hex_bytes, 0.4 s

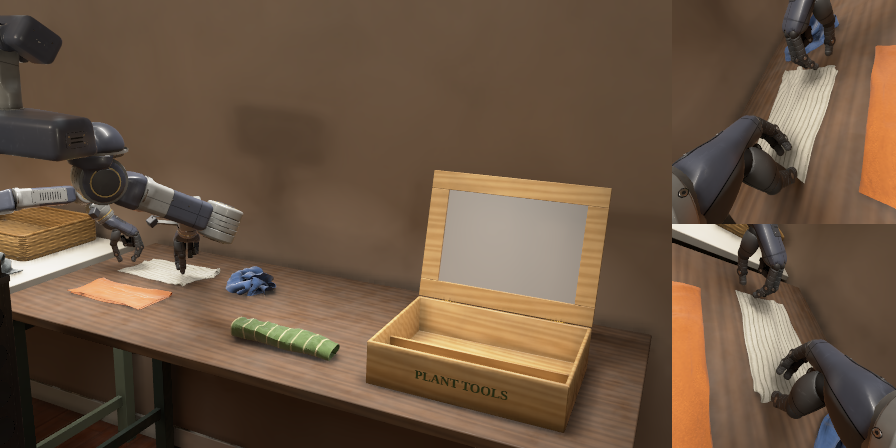R -448 665 1993, 0 100 0, -31 0 95, 25, tips 15 27 124, 23 67 126, 6 67 125, -10 40 66, -22 39 60. L -645 670 2100, 0 100 0, -95 0 -31, 25, tips 15 -27 124, 23 -67 125, 6 -67 125, -10 -40 66, -22 -39 60. Base. Camera 1538, 1 25 97, 100 -2 0

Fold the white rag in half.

8098028CA800800800BCC800800800800800800800800800800800800800800800804803897800800800BCD800800800800800800800800800800800800800800800800800800
